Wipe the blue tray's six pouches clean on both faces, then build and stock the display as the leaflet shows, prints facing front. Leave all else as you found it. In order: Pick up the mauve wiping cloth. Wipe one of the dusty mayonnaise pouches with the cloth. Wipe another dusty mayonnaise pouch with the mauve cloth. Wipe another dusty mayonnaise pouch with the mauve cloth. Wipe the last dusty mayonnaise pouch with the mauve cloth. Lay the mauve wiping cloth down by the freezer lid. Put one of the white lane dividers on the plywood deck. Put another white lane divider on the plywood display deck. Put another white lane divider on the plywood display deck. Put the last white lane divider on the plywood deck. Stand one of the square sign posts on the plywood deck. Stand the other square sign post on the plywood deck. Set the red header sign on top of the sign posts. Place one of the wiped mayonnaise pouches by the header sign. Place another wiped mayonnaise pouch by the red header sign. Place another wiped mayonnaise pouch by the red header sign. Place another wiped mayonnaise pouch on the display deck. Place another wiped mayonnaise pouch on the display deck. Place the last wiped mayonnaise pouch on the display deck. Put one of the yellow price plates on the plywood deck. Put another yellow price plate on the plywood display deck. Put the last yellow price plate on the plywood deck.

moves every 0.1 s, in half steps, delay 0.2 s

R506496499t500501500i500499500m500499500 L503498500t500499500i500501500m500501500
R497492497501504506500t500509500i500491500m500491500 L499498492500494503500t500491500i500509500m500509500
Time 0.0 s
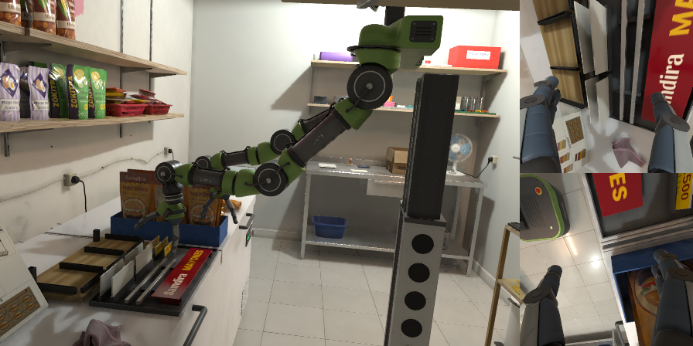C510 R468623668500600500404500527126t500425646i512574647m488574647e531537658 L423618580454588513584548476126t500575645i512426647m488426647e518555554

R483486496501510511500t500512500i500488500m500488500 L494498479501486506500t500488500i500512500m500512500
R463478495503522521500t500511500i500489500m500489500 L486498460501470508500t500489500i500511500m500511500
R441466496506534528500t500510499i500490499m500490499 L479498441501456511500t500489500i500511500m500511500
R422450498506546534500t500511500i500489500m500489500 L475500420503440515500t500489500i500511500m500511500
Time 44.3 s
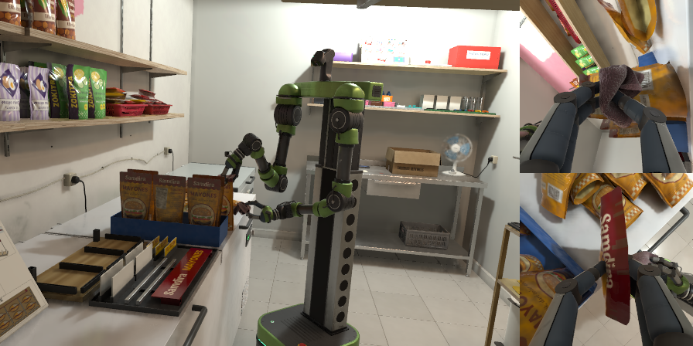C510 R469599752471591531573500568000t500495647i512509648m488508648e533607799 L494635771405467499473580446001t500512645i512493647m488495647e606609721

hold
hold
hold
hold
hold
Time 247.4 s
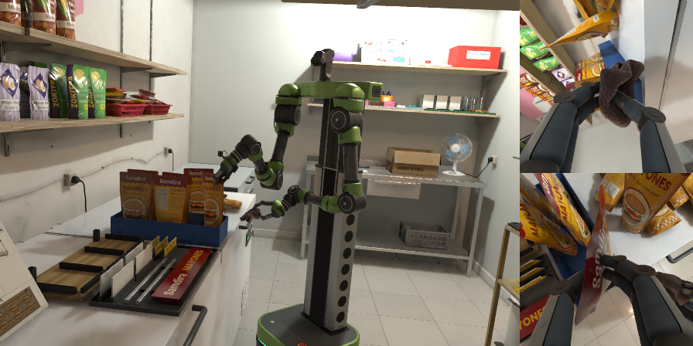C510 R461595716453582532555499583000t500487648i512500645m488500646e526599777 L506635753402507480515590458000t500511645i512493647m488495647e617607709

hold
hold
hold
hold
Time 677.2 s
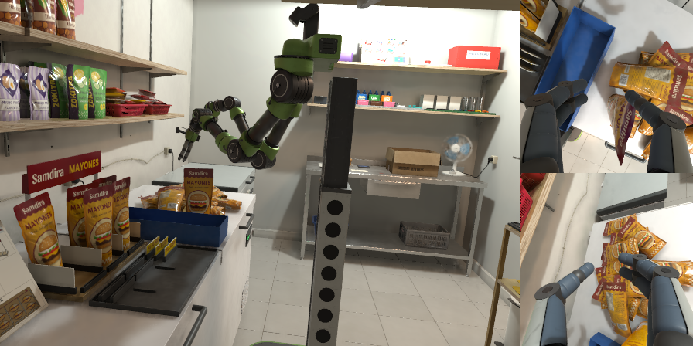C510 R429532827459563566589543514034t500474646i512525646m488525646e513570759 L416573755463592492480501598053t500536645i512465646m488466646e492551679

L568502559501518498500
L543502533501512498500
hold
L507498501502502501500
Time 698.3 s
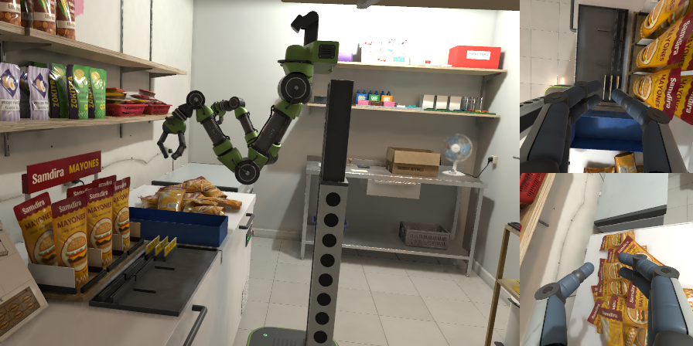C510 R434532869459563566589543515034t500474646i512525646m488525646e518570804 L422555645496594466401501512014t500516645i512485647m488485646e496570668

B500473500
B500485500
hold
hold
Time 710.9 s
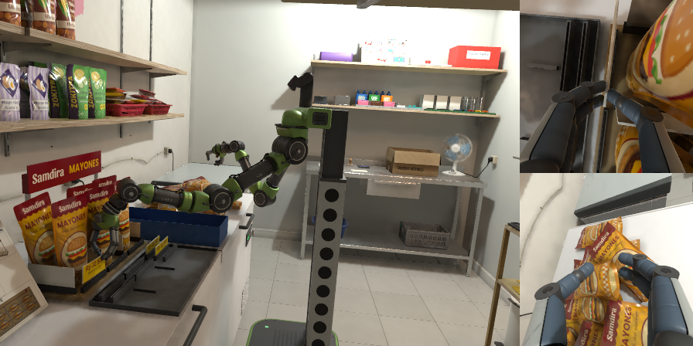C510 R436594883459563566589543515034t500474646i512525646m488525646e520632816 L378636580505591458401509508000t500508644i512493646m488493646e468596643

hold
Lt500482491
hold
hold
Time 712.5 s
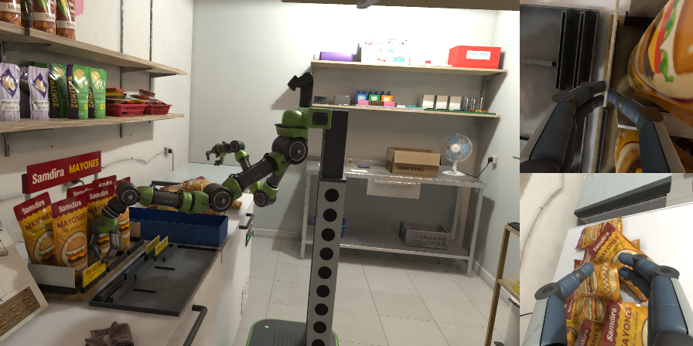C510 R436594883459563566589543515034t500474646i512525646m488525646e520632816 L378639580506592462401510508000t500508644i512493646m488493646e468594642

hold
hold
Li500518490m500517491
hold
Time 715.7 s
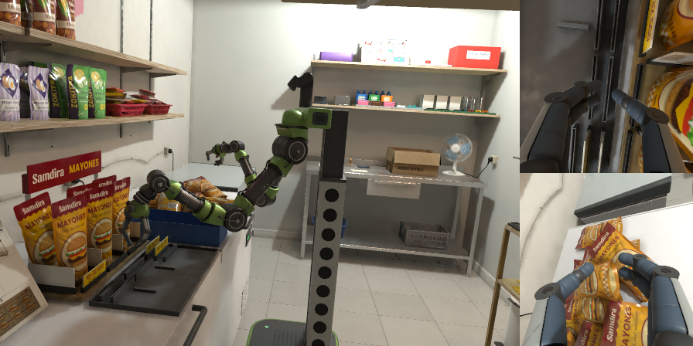C510 R436594883459563566589543515034t500474646i512525646m488525646e520632816 L401631611502594466401506510014t500516646i512485647m488485647e485621658

L537494631
L538494630503502503500
L538494630502502504500
L538496630502502504500
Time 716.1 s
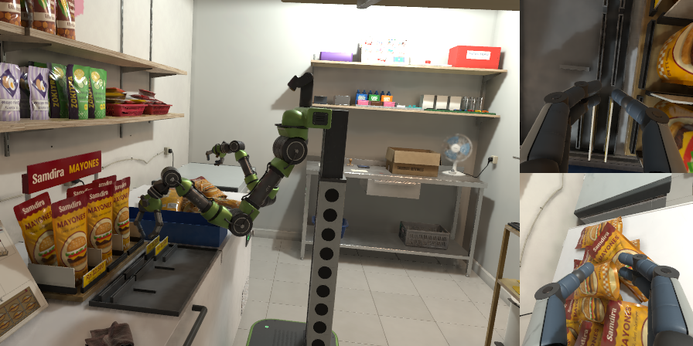C510 R436594883459563566589543515034t500474646i512525646m488525646e520632816 L406630630500595468401504510014t500516646i512485647m488485647e491627668

L538500627502502504500
L534514613503502503500
L527528593503500503500
L517542558
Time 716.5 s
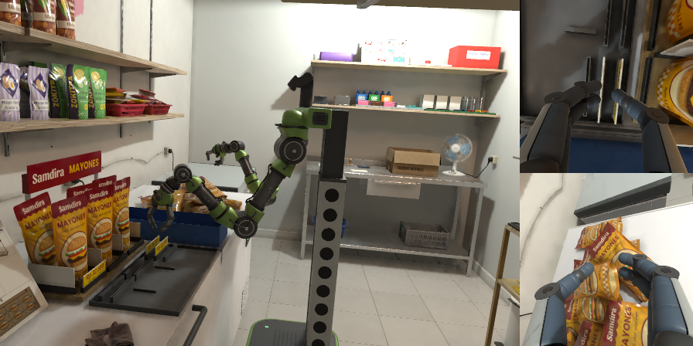C510 R436594883459563566589543515034t500474646i512525646m488525646e520632816 L413630654497595468401501512014t500516646i512485647m488485647e498632677

L510546529
L504534508
hold
L501506498
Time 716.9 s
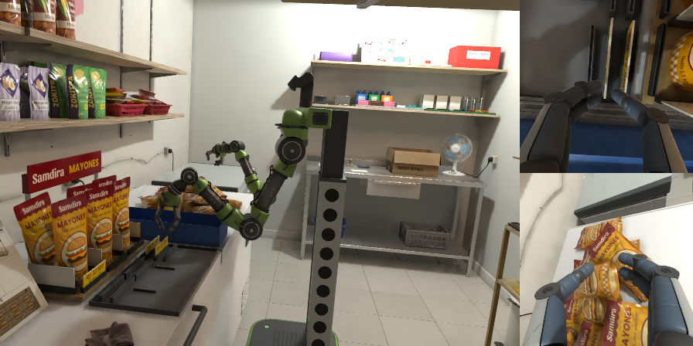C510 R436594883459563566589543515034t500474646i512525646m488525646e520632816 L415636661496595469401500512014t500516646i512485647m488485647e504635681

hold
hold
hold
hold
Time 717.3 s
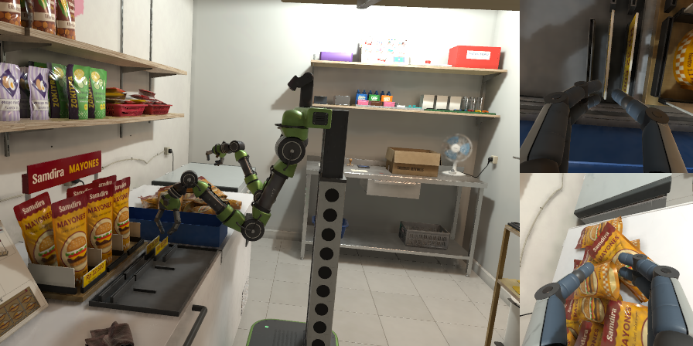C510 R436594883459563566589543515034t500474646i512525646m488525646e520632816 L415638661496595469401500512014t500516646i512485647m488485647e504635681

hold
L503500497
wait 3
L501514498
L501528498
L503538500500502500500
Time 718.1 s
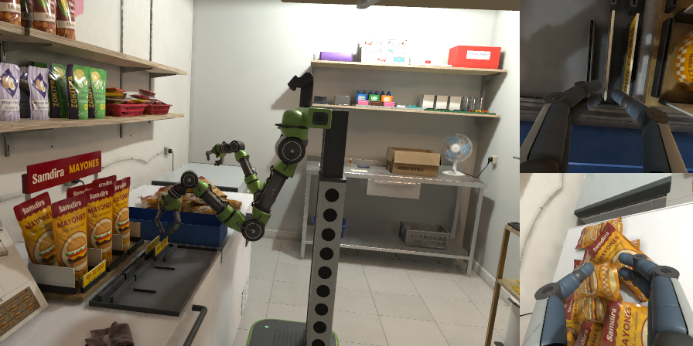C510 R436594883459563566589543515034t500474646i512525646m488525646e520632816 L415638661496595469401500512014t500516646i512485647m488485647e505635680

L501536498
L503526500
hold
hold
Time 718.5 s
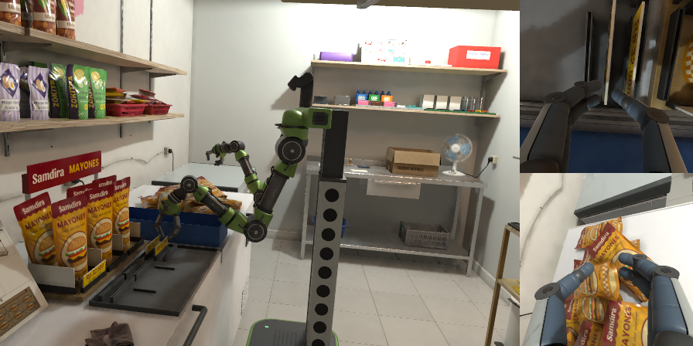C510 R436594883459563566589543515034t500474646i512525646m488525646e520632816 L415645661496595469401500513014t500516646i512485647m488485647e508636681

Lt500495500i500504500m500504500
L501500498t500494500i500505500m500505500
Lt500494500i500505500
Lt500494500i500505500m500505500
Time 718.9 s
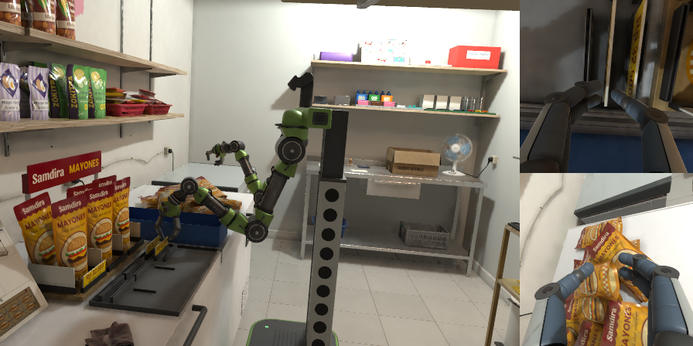C510 R436594883459563566589543515034t500474646i512525646m488525646e520632816 L415645661496595469401500513008t500513646i512487647m488487647e508636681

Lt500494500i500505500m500505500
Lt500499500i500505500m500505500
Lt500495497i500504498m500503498
Lt500487493i500510495m500509495
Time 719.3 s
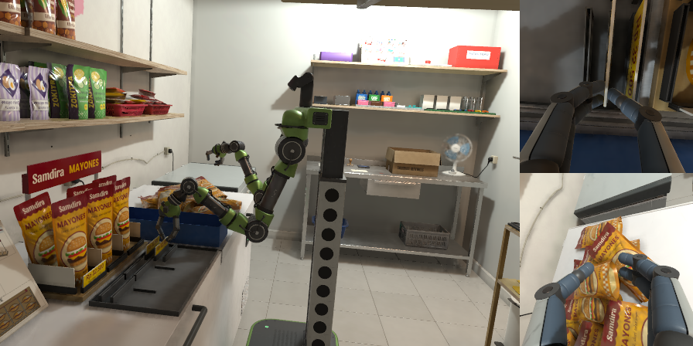C510 R436594883459563566589543515034t500474646i512525646m488525646e520632816 L415645661496595469401500513001t500509647i512491648m488491647e508636681

Lt500478487i500514492m500514492
Lt500478487i500516491m500516492
Lt500479488i500516492
hold
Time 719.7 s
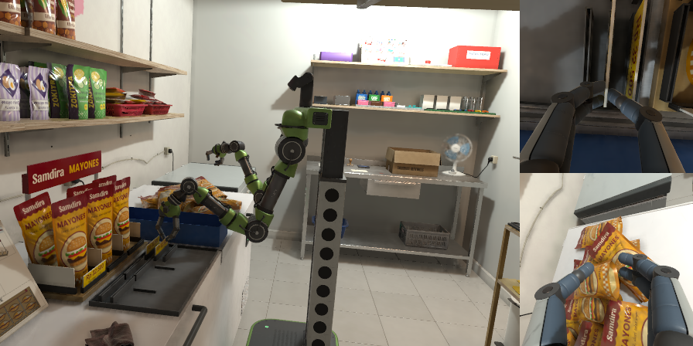C510 R436594883459563566589543515034t500474646i512525646m488525646e520632816 L415645661496595469401500513000t500507644i512492646m488492646e508636681

Lt500480489
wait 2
L502474501
L501446498
L496414489
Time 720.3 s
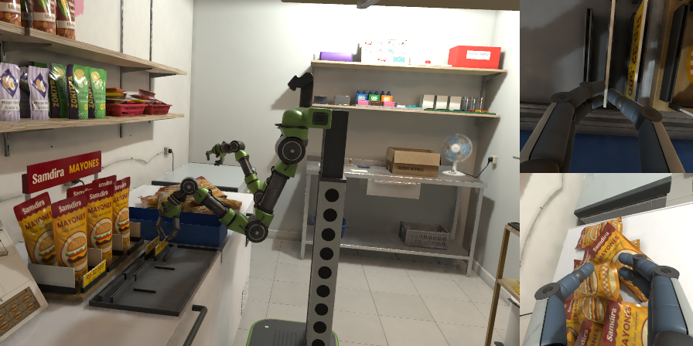C510 R436594883459563566589543515034t500474646i512525646m488525646e520632816 L415645661496595469401500513000t500507645i512492646m488492646e508636681

L489402475498500499500
L472420443497498497500
L456454415495498493500
L445482390494496492500
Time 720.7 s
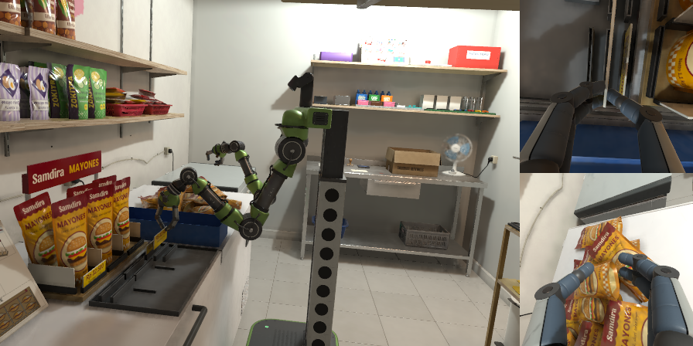C510 R436594883459563566589543515034t500474646i512525646m488525646e520632816 L413631657497595469401500513000t500507645i512492646m488492646e498632679

L440494381492496494500
L439498379492496494500
L439500382494498495500
L437504391494498495500
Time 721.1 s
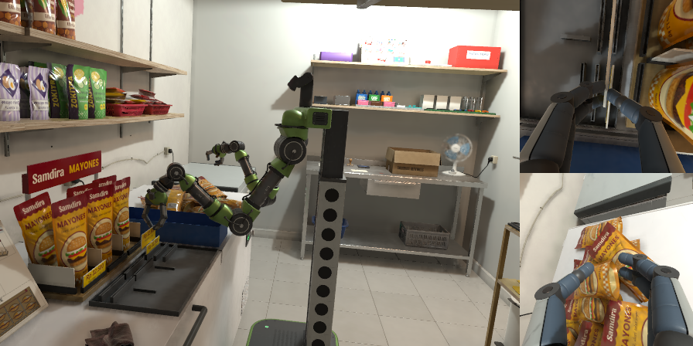C510 R436594883459563566589543515034t500474646i512525646m488525646e520632816 L403629639502594465401506510000t500507645i512492646m488492646e488626671

L438510405494498495500
L438518433
L441526462
L447530485
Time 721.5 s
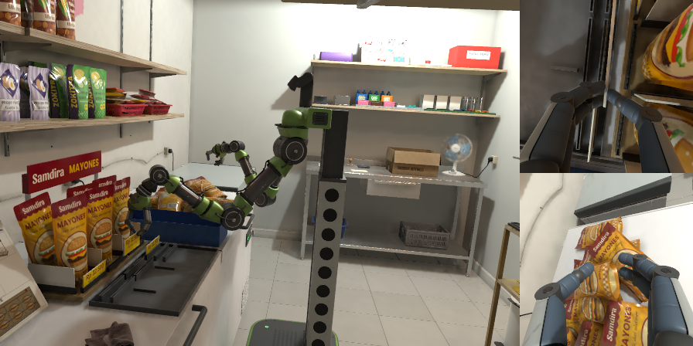C510 R436594883459563566589543515034t500474646i512525646m488525646e520632816 L392630622506593463401510508000t500507645i512492646m488492646e479618664

L456528500
L472518503
L486508504
hold
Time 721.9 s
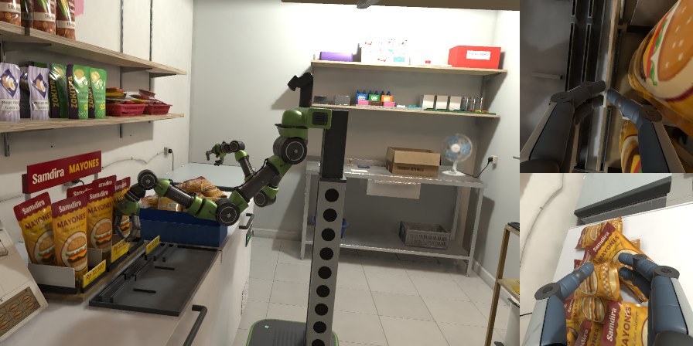C510 R436594883459563566589543515034t500474646i512525646m488525646e520632816 L384635620506592462401510508000t500507645i512492646m488492646e475614663

L502500501499500502500
hold
hold
hold
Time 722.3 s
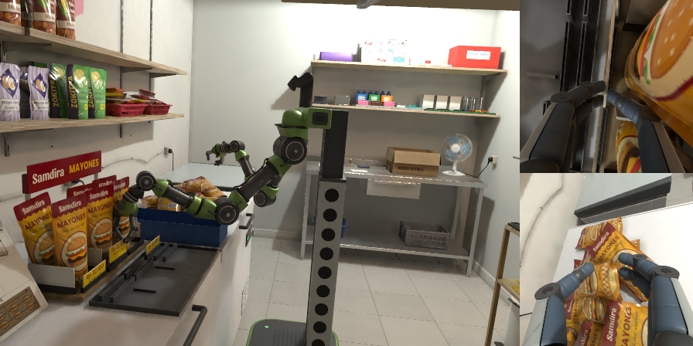C510 R436594883459563566589543515034t500474646i512525646m488525646e520632816 L383635621505592462401509508000t500507645i512492646m488492646e475614663

L502500501499502504500
L502504501499504507500
L503510503501504508500
L502514501501504508500t500481490i500517492m500516492
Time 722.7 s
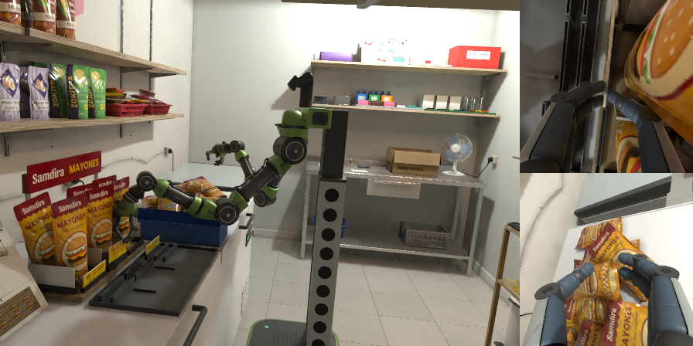C510 R436594883459563566589543515034t500474646i512525646m488525646e520632816 L383636621503592461401507510000t500507645i512492646m488492646e476615664

L503516505
L502514507
L502508507502500501500
L502504501504500501500
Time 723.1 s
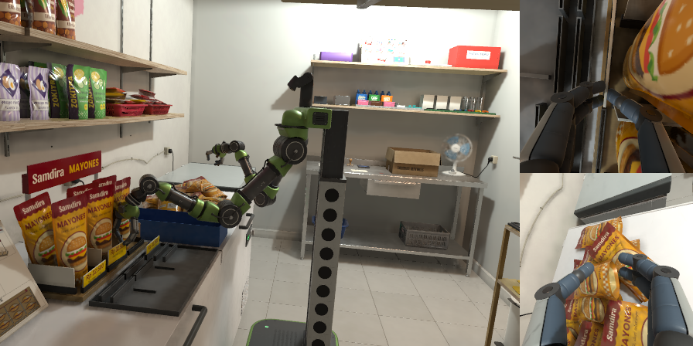C510 R436594883459563566589543515034t500474646i512525646m488525646e520632816 L383638621500592462401504511000t500507645i512492646m488492646e478617664

L501502498506500499500
L501500496506500499500
L501500496506500499500
L501500496507500501500
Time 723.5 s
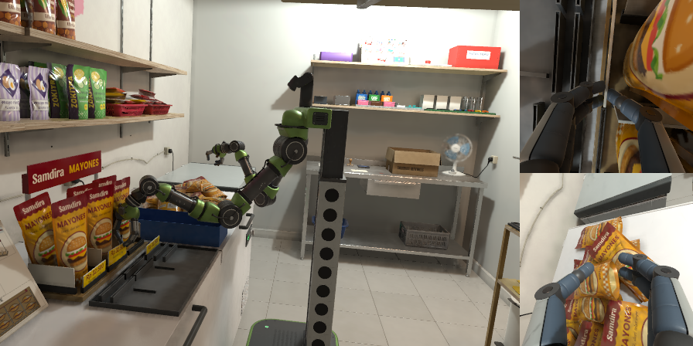C510 R436594883459563566589543515034t500474646i512525646m488525646e520632816 L383639621500593464401504511000t500507645i512492646m488492646e478617664

L501502496507500501500
L501504496506500499500
hold
hold
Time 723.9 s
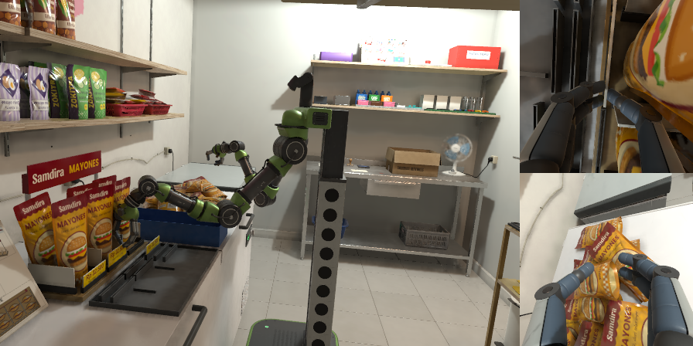C510 R436594883459563566589543515034t500474646i512525646m488525646e520632816 L383640621500595468401504511000t500507645i512492646m488492646e478616662

hold
L503498500
hold
hold
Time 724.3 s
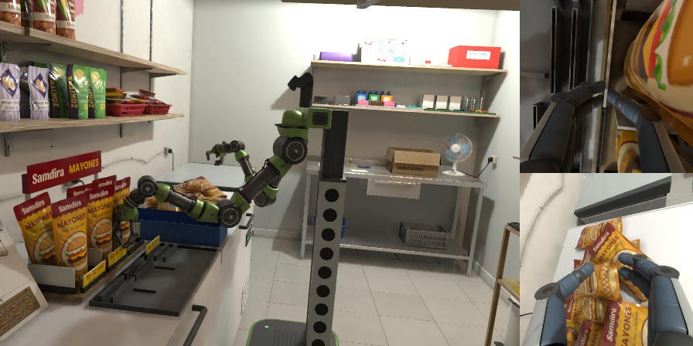C510 R436594883459563566589543515034t500474646i512525646m488525646e520632816 L383640621500595468401504511000t500507645i512492646m488492646e478616662

L502506501
L502512501t500486493i500513494m500513494
L502512501t500495498i500505498m500504498
Lt500501500i500499500m500499500
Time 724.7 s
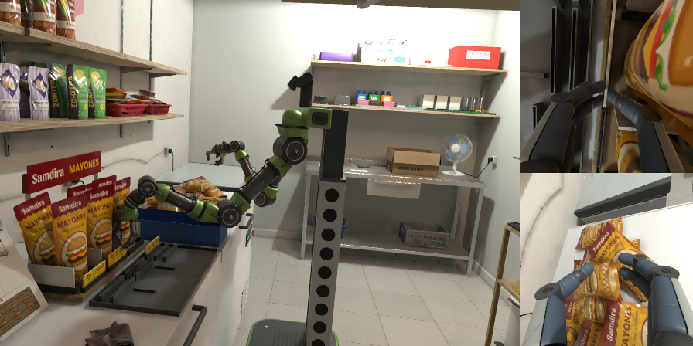C510 R436594883459563566589543515034t500474646i512525646m488525646e520632816 L383641621500595468401504511000t500507645i512492646m488492646e478616662

L503502500t500502500i500498500m500498500
Lt500503500i500497500m500497500
Lt500504500i500496500m500496500
Lt500506500i500495500m500495500
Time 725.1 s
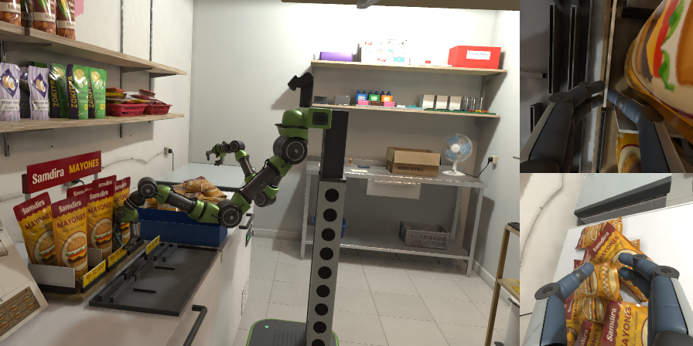C510 R436594883459563566589543515034t500474646i512525646m488525646e520632816 L383642621500595468401504511003t500510645i512490646m488490646e478616662

Li500497500m500497500
Li500498500
hold
hold
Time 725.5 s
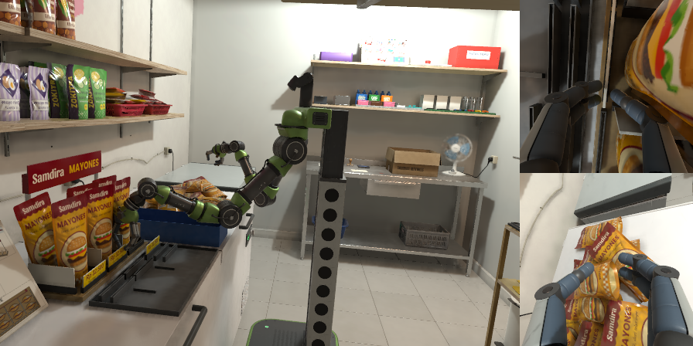C510 R436594883459563566589543515034t500474646i512525646m488525646e520632816 L383642621500595468401504511013t500515645i512486646m488486646e478616662

hold
L507480501
L518460500
L551448498
